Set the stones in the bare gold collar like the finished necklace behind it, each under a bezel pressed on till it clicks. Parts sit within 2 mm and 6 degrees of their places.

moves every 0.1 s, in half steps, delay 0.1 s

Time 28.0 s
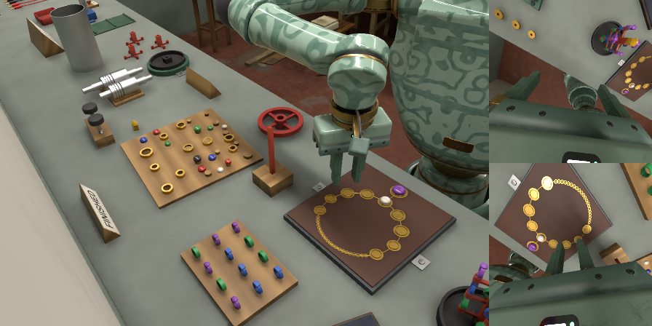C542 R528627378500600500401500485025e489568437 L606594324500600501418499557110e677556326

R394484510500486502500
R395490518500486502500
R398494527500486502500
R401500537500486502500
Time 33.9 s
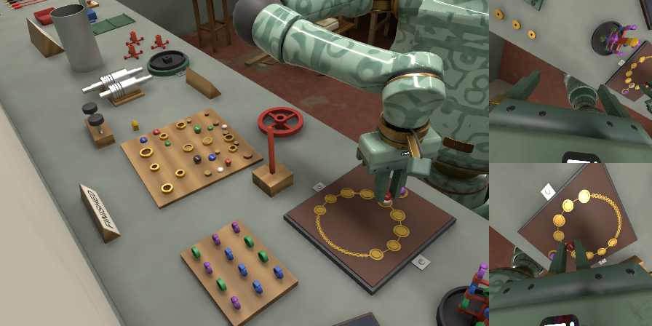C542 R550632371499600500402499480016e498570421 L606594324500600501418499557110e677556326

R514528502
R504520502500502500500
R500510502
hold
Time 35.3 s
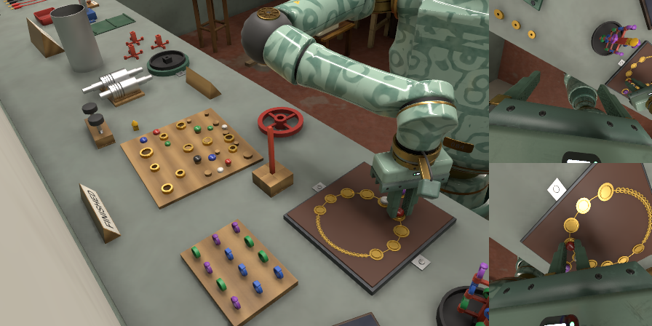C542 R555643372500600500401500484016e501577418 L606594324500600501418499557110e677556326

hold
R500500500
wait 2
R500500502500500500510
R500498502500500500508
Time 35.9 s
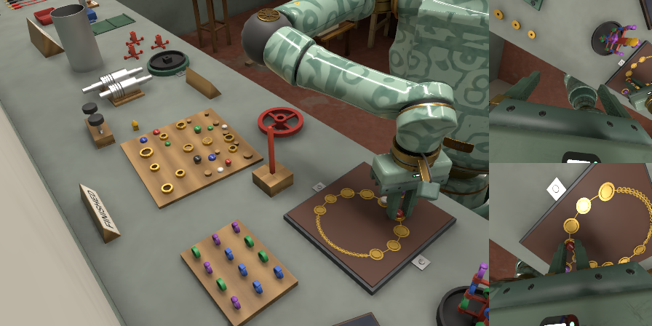C542 R554643371500600500401500484016e501577418 L606594324500600501418499557110e677556326

hold
hold
R502494500
R502482500
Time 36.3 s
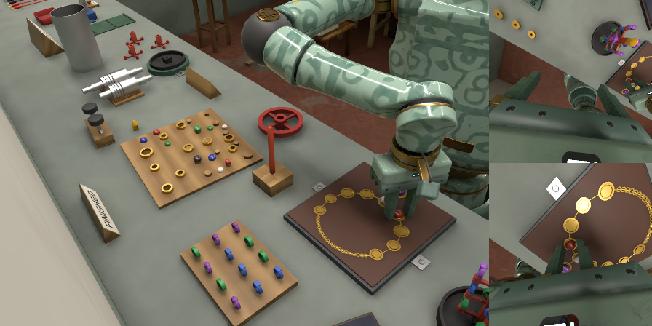C542 R554643372500600500401500484024e501577419 L606594324500600501418499557110e677556326

R493468509
R481458524
R463458544500498500500
R444460566
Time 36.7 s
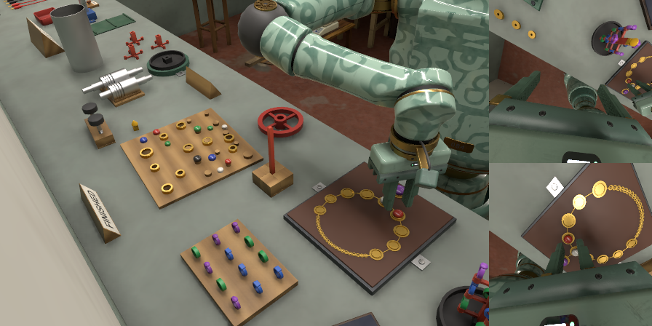C542 R553637374500600500401500484024e499573421 L606595324500600501418499557110e677556326

R430466581500498500500
R426474586502498500500
R424480588502496500500
R422484586
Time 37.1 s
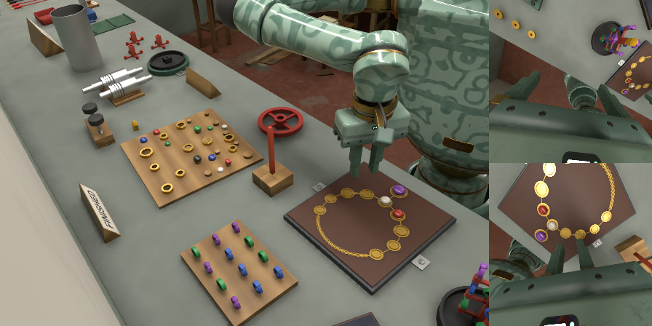C542 R537630391500600499402500482024e486568446 L606594324500600501418499557110e677556326

R418486583502498500500
R414490581502498500500
R413492579
R411494576502498500500
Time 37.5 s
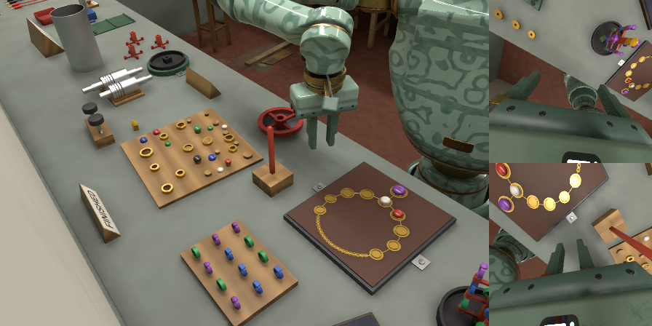C542 R520627408500600499402500481024e482569474 L606594324500600501418499557110e677556326

R407496574
R403498569502496502500
R400500563
R398502561502498500500
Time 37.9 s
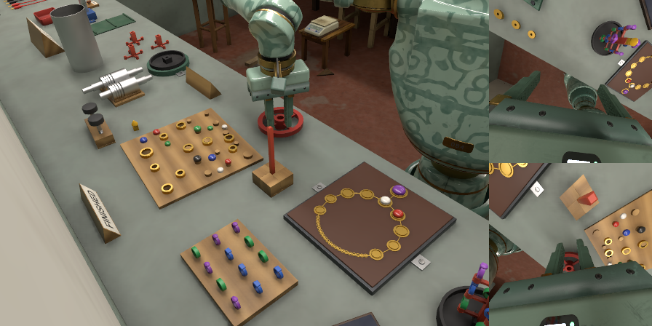C542 R503626421500600499402500479024e486572492 L606594324500600501418499557110e677556326

R395504556502498500500
R393504552
R392506548502498502500
R390510544
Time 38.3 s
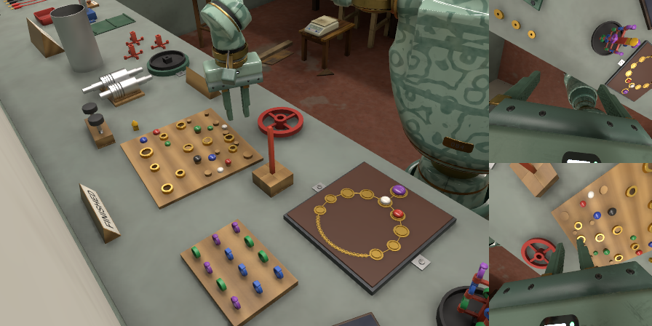C542 R481627433501600500403501477024e491574504 L606594324500600501418499557110e677556326

R389512540500498502500
R389514538500496502500
R389518536
R390522532502498502500
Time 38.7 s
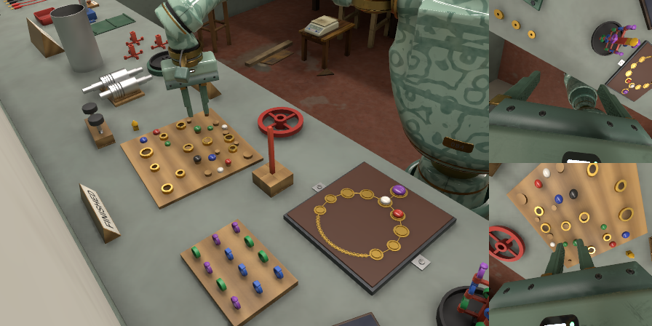C542 R458629441501600500403501475024e491575505 L606594324500600501418499557110e677556326

R396526528
R409532524500498502500
R433536519
R463536510500498502500
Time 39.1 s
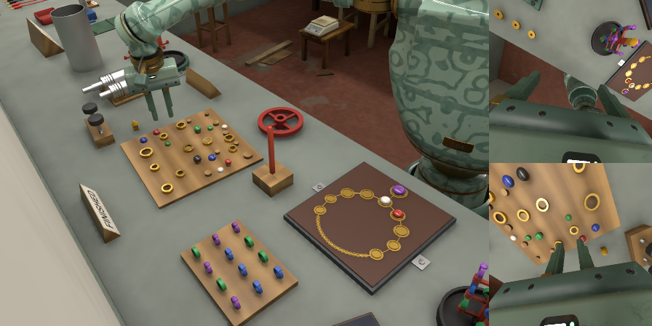C542 R436635447501600500403501474024e487576497 L606594324500600501418499557110e677556326

R485528504e497500490
R496518502
R498510500
R500506500
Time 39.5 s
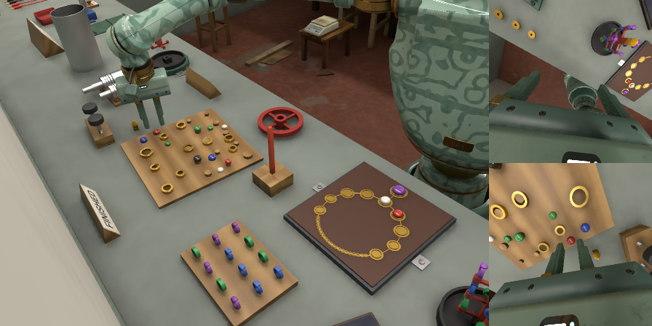C542 R431641448501600500404501473024e486576494 L606594324500600501418499557110e677556326

R500502500
hold
hold
R500508500
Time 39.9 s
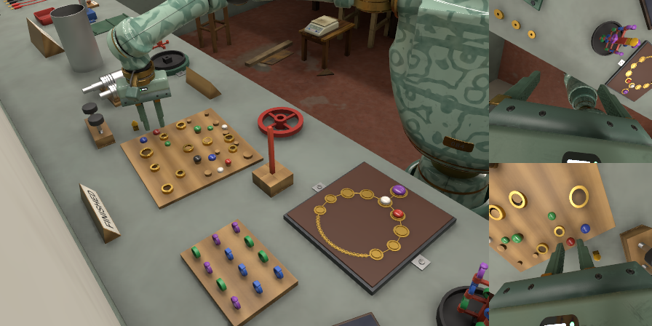C542 R431642448500600500404500473024e486577494 L606594324500600501418499557110e677556326

R500516500
R500516502
R500514502
R500510500
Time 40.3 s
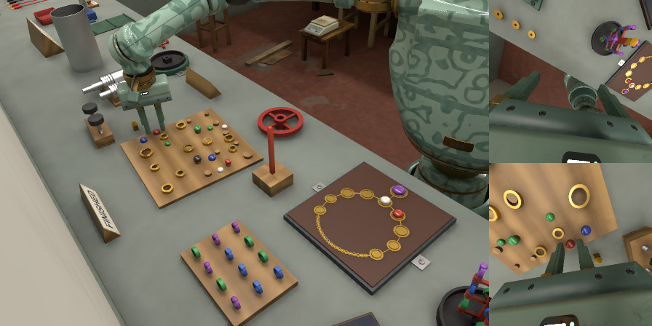C542 R431645448500600500404500473024e486577493 L606594324500600501418499557110e677556326

R500506500
hold
hold
hold
R502500500500500500488
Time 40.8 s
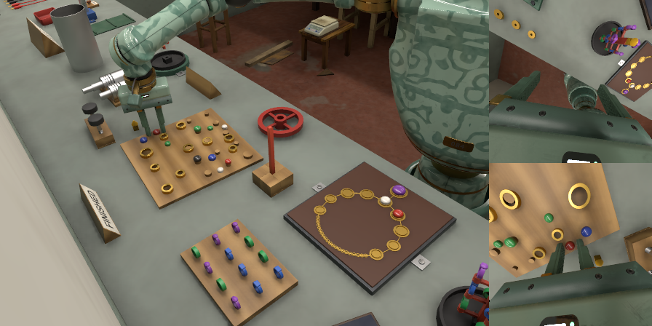C542 R431646448500600500404500473024e486578493 L606594324500600501418499557110e677556326

hold
R502500502500500500493
hold
R500492502
R500482500500500500504
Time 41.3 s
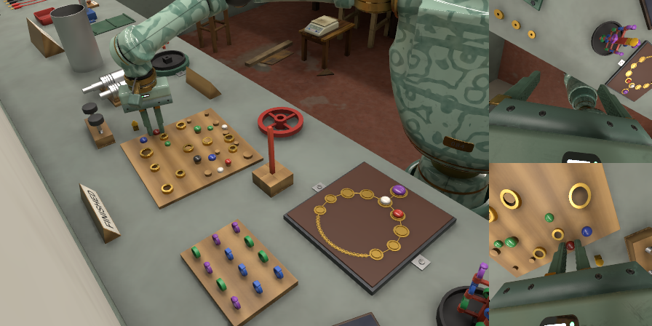C542 R431646448500600500404500473017e486578493 L606594324500600501418499557110e677556326

R508466499500498500500
R525452497
R549448492500496500500
R578448487500494500500
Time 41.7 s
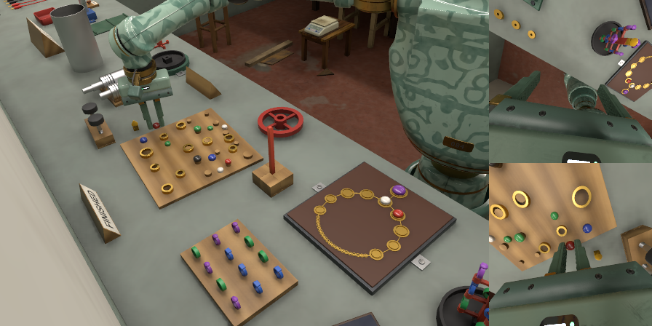C542 R433640448500600500404500472017e487576496 L606594324500600501418499557110e677556326

R599454483500494500500
R607464480500494498500
R609472476500494498500
R610478474500494498500
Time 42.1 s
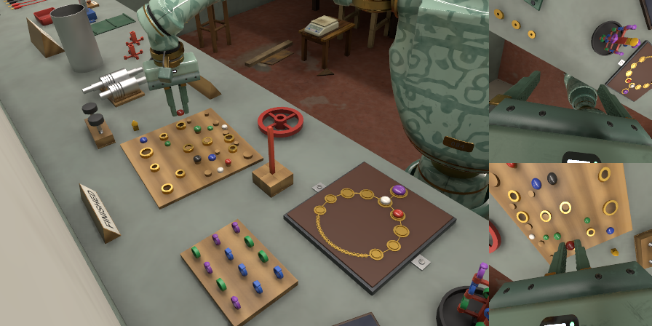C542 R452630444499600500405499468017e491575506 L606594324500600501418499557110e677556326

R610484470500494498500
R611488466500492496500
R609490460500492496500
R608492456500494498500
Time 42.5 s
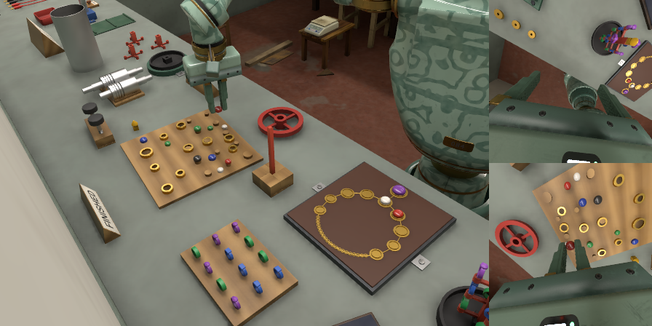C542 R475626438499600500407499464017e493574509 L606594324500600501418499557110e677556326

R606496450500494498500
R603498445500494498500e471494440
R600502439500494498500e469490422
R598504435500494498500e469484404
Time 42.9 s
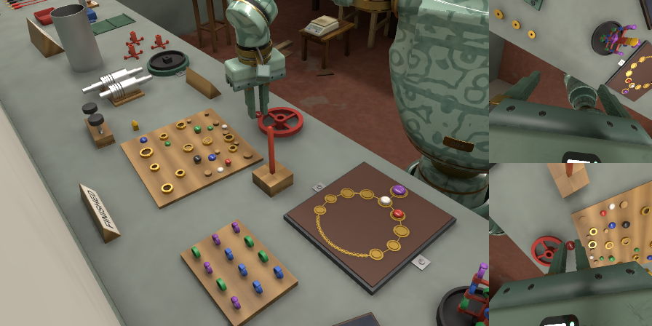C542 R497625428499600500409499460017e488574500 L606594324500600501418499557110e677556326

R595506430500494498500
R591506426498494498500
R587508421498492498500
R586512419498492498500
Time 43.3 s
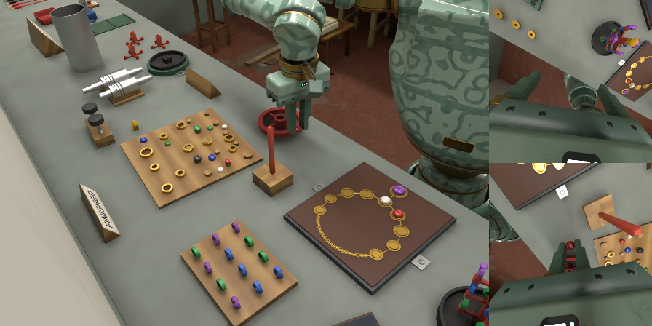C542 R516626414499600501410500456017e483571477 L606594324500600501418499557110e677556326

R584516417498494498500
R580520417498494500500
R573524422500494500500
R564530429498494500500
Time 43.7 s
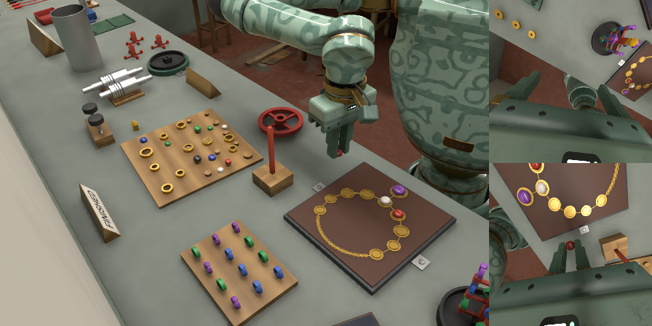C542 R533630397500600500413500451017e485570450 L606594324500600501418499557110e677556326

R548534447498494498500
R527534471
R511528489498496500500
R504520496
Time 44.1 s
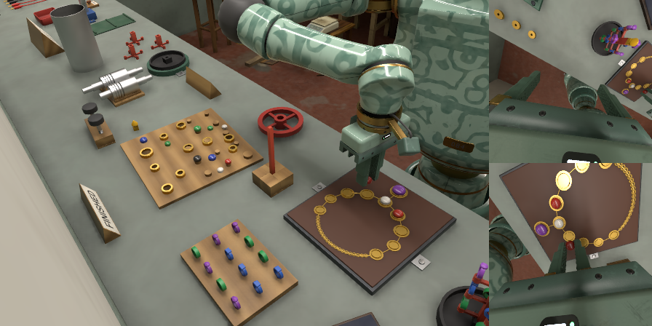C542 R544637386500600500415500448017e490575434 L606594324500600501418499557110e677556326

R502510498500500500500
R500504500
hold
hold
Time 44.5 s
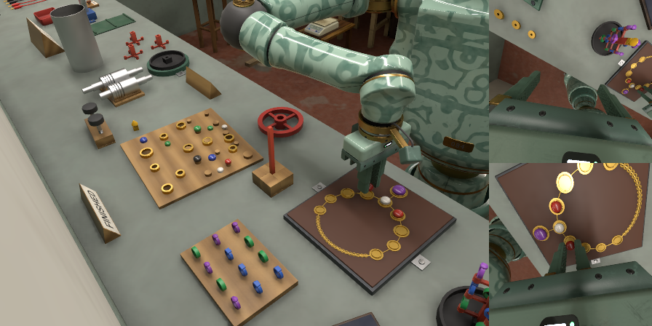C542 R544639385500600500415500447017e491576433 L606594324500600501418499557110e677556326

hold
R502508502
R502516504
R502516504
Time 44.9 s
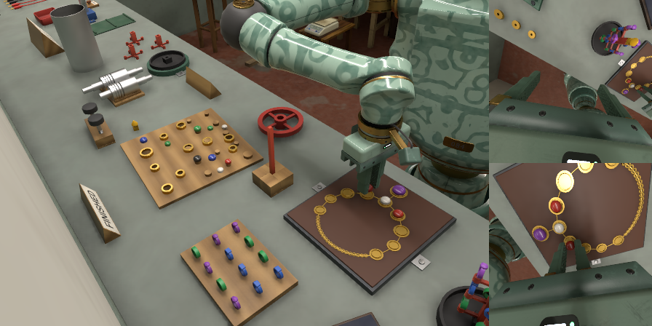C542 R544640385500600500415500447017e491577434 L606594324500600501418499557110e677556326

R500512502
R500508502
R500506500
hold
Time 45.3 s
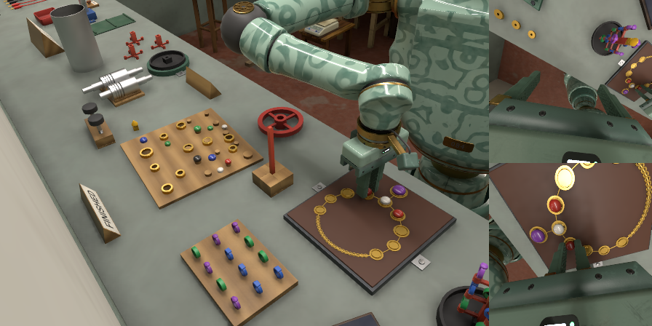C542 R544643386500600500415500447017e491579434 L606594324500600501418499557110e677556326

hold
hold
R500502502500500500510
R500502502500500500508
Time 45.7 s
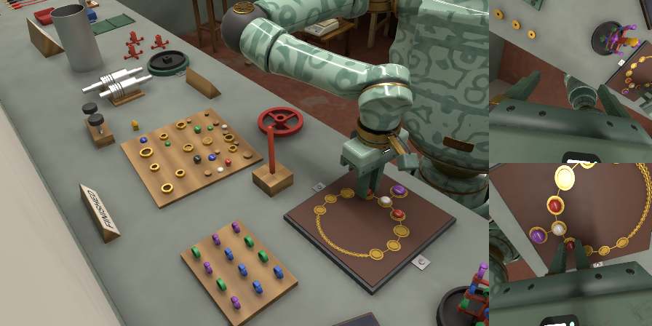C542 R544643386500600500415500447022e491579434 L606594324500600501418499557110e677556326

hold
hold
R502492500
R502482500
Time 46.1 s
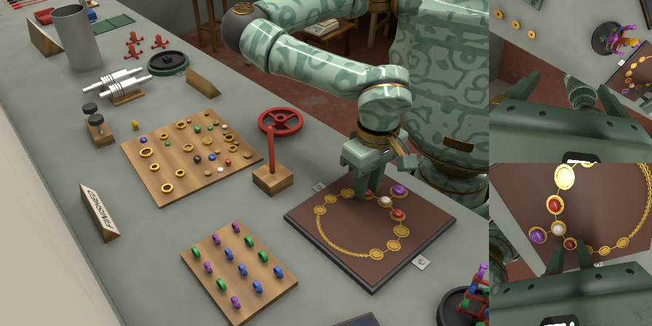C542 R544643386500600500415500447025e491579434 L606594324500600501418499557110e677556326

R497466506500504500500
R488450517500512500500
R474444537500518500500
R457444559500526500500
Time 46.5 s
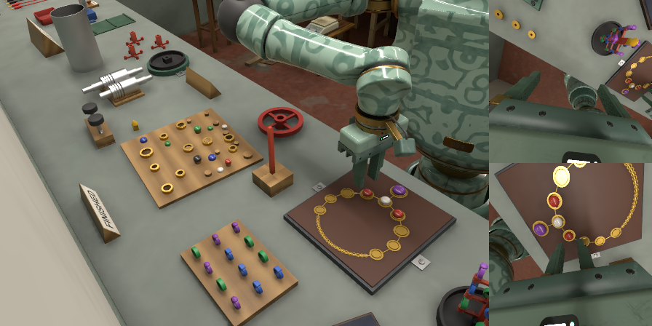C542 R542635388500600500412500452025e490574436 L606594324500600501418499557110e677556326

R443452574500530500500
R434462581500530500500
R428472580502530500500
R421480577502532500500
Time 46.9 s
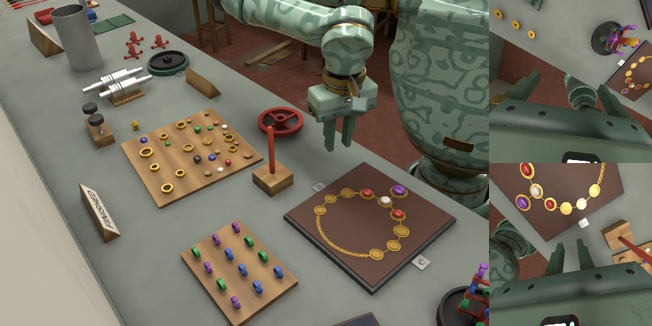C542 R530626403500600499404500472025e484567456 L606594324500600501418499557110e677556326

R414486569502532500500
R406492562502532500500
R402498551502532500500
R395506538502530500500
